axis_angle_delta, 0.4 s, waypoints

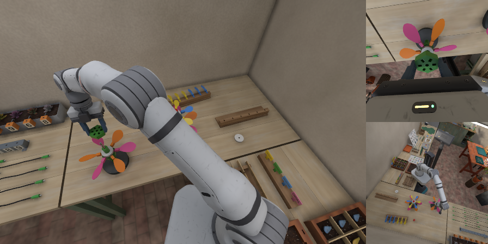R 288 591 241, -24 -12 -96, 44 -90 0, 55. Base. Head 11 53. Camera -4 165 801, 59 12 -80, 20 -98 0

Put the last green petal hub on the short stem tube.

position: -3.3 -1.8 -0.9; rotation: 0.06 -0.21 0.98 2.4; gripper: 4.5
base: 0.0 0.0 0.0
